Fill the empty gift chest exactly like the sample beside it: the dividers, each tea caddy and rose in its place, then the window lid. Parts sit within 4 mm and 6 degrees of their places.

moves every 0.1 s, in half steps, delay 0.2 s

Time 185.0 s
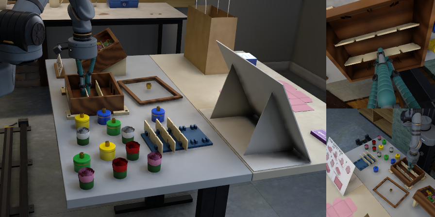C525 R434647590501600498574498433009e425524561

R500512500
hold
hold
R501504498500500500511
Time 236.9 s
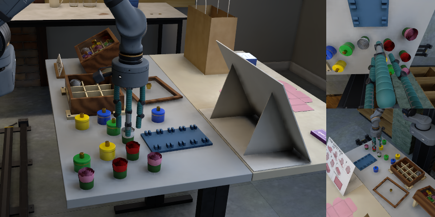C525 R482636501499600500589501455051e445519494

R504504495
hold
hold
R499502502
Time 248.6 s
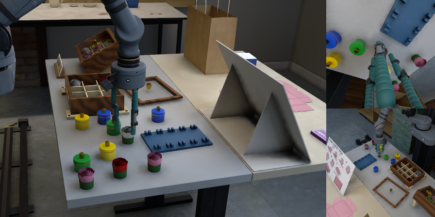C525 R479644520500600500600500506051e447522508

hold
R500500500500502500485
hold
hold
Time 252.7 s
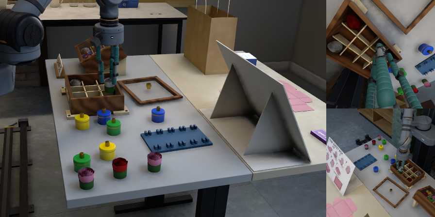C525 R457634590500600499595500531038e435522553

R501530498
R500524500
R502514501
hold
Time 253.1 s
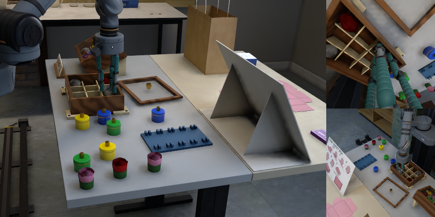C525 R457642590500600499595500531038e437526555

hold
R500502500500500500506
hold
hold
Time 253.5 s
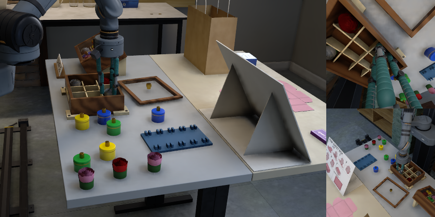C525 R457643590500600499595500531038e437526555

hold
hold
hold
R502484501
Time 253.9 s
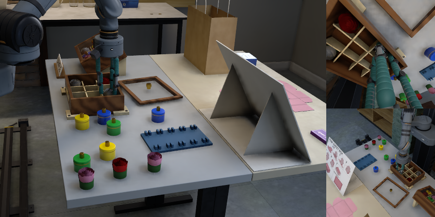C525 R457643590500600499595500531044e437526555

R503464499
R501448492
R502442479500500500507
R509454452
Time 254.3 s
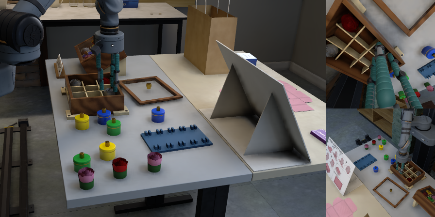C525 R458636589500600499595500531044e436522552

R515474424
R518494406
R518504401e502488434
R519508399e501494431
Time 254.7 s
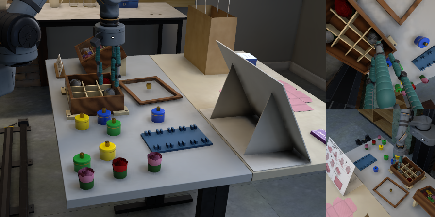C525 R460629574500600500595500531051e434516540

R519508399
R519508399
R521510400
R519510399498500499500
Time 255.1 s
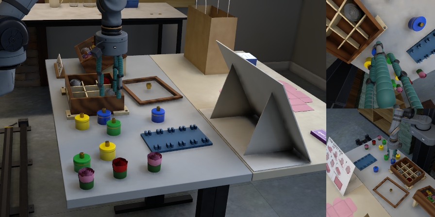C525 R464631552500600500595500531051e435514525

R519508397
R519508397
R519508399
R519508399
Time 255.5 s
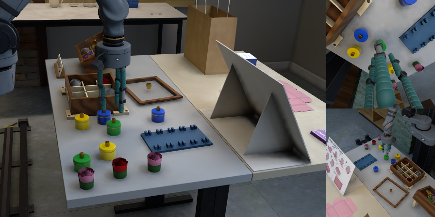C525 R468633530500600500595500531051e436513512

R519508399
R519510399
R519510397
R519508399
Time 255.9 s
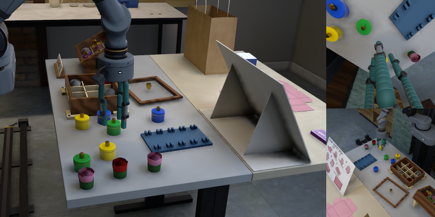C525 R472635507500600500595500531051e438514499

R519508399
R517508403e501518442
R517508409
R512506431
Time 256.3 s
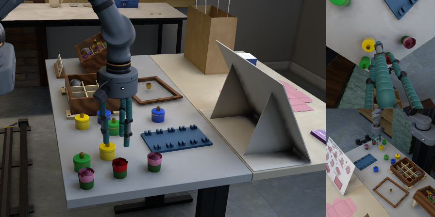C525 R476637485499600500595500531051e439517485

R509504454
R505502478
hold
hold
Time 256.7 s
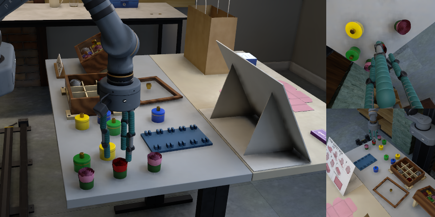C525 R477638474499600500595500531051e440520478

R502500501498500499500
R502500501
hold
hold
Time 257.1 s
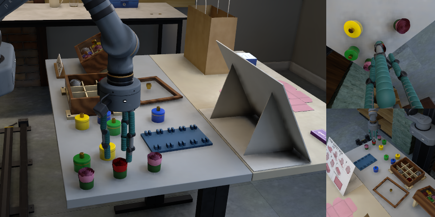C525 R478638474500600499595500531051e440519479

R497502501
R497506501
R500514500
R500522500
R500526500
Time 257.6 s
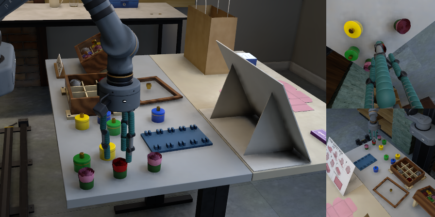C525 R477639474500600499595500531051e441520479

R498524499
R500514500
hold
R500500500
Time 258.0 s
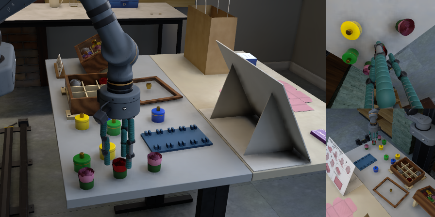C525 R477644474500600499595501531051e443523478

R500500500500500500485
hold
hold
hold
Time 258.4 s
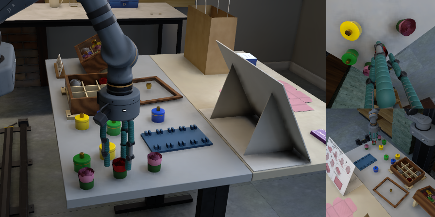C525 R477644474500600499595500531047e443523478

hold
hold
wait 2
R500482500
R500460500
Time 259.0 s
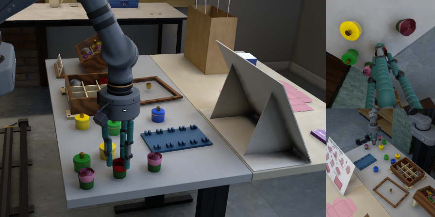C525 R477644474500600499595500531038e443523478

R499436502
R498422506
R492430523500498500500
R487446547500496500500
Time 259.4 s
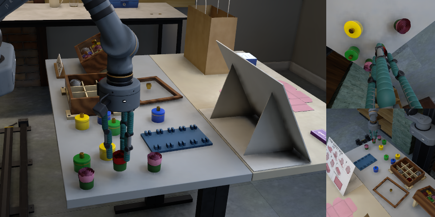C525 R477634475500600499595500531038e436515480

R480468574500492500500
R471486594501486503500
R469496600501484503500
R470500602499484502500
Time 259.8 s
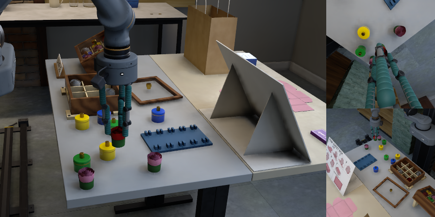C525 R474624487501600499594499535038e430509488

R470502602500484500500
R469502600502484501500e491496548
R469500600502484501500e492500549
R468500602501484503500e492504549
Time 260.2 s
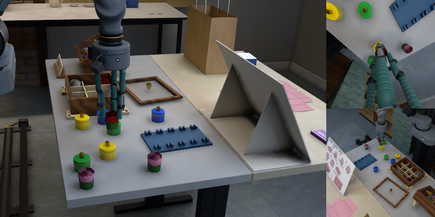C525 R467624509501600498588500547038e428507500

R468500602501484503500e497504553
R469502600502484501500
R470502602504484502500
R468500602502484501500
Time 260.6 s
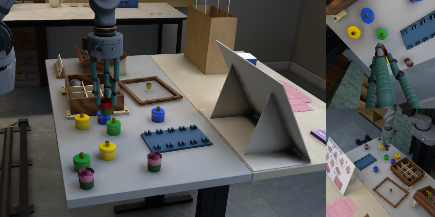C525 R460624531501600498582501557038e427507512

R469500600502484501500
R469502600502484501500
R469502598501484503500
R473500590502486501500
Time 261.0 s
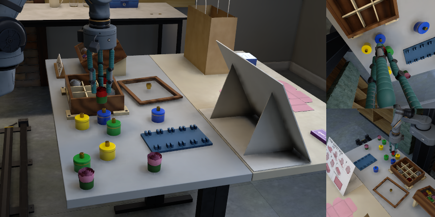C525 R454624553501600499575500567038e427508525

R479500569502490501500
R485500546502492501500
R493500521
R498500506
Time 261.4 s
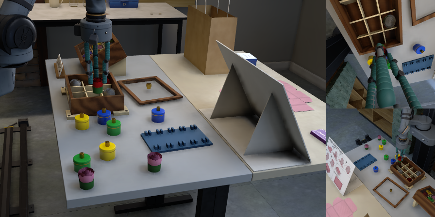C525 R449624571500600499568501573038e426510536

hold
hold
hold
R500502500
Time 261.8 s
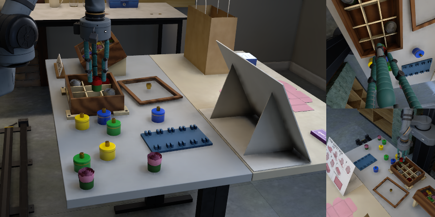C525 R448624573500600499567501574038e426510536

R500506500502500501500
R500516500
R500524500
R500532500
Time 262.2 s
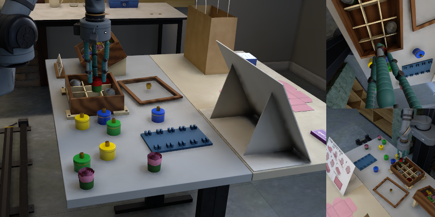C525 R448626573500600500567500574038e427511537

R500536500
R500538500
R500538500
R501536498
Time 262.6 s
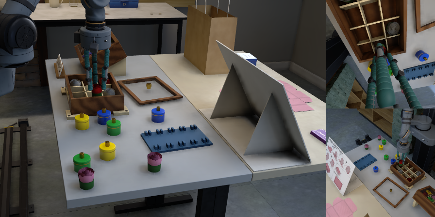C525 R448634573500600500567500574038e429515540

R501534498
R501530498
R501524498e502520505
R500514500
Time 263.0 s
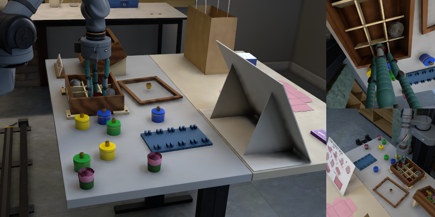C525 R448641572499600500567500574038e431519544

hold
hold
hold
R500502500500500500506
hold
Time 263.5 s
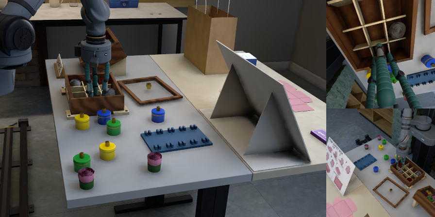C525 R448643572500600500567500574038e431521544

hold
hold
hold
hold
